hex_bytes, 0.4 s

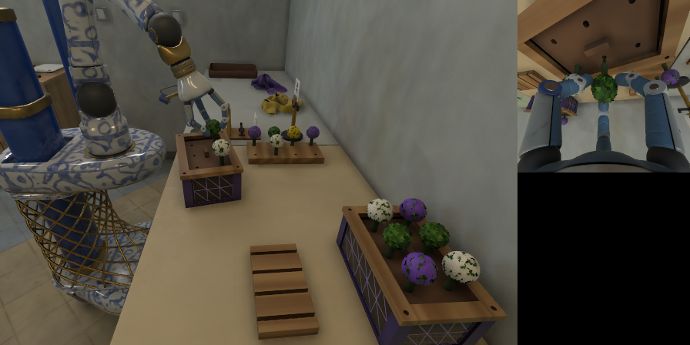R -113 300 698, 40 91 -4, 55 -20 81, 38, tips 0 -27 146, 24 13 146, -23 13 146. Base. Camera 1269, 2 54 84, 100 -4 0

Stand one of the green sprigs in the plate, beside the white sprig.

80A7E486B800800800D73800800800800800800800800800800800800
